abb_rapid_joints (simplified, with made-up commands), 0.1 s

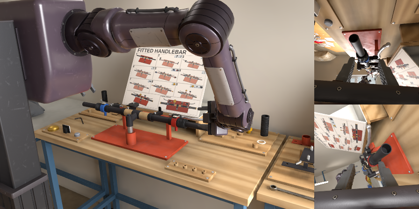R joints 38 97 -92 100 23 53 -18, 410 -357 159, 49 82 -29, -30 -15 -94, 48. L joints 79 71 -94 90 -63 43 11, 463 266 166, -9 -73 -67, 98 -18 6, 48. Torso joints 812. Base. Camera -479 -784 545, 78 54 -32, 55 -83 -5
T_ROB_R: MoveAbsJ [38.2,96.8,-92.4,99.7,22.6,52.8,-18.0], v10, fine, tool0;
T_ROB_R: g_MoveTo 47.9;
T_ROB_L: MoveAbsJ [78.9,71.3,-94.0,90.4,-62.9,42.5,11.1], v10, fine, tool0;
T_ROB_L: g_MoveTo 48.0;
Set_torso [811.9];
Set_base [0.0,0.0,0.0];

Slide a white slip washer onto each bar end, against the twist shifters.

T_ROB_R: MoveAbsJ [40.9,98.6,-81.6,102.4,-4.9,46.5,-24.5], v500, fine, tool0;
T_ROB_L: MoveAbsJ [85.7,63.6,-97.9,84.9,-71.6,37.1,2.9], v400, fine, tool0;
Set_base [0.1,-0.1,0.0];
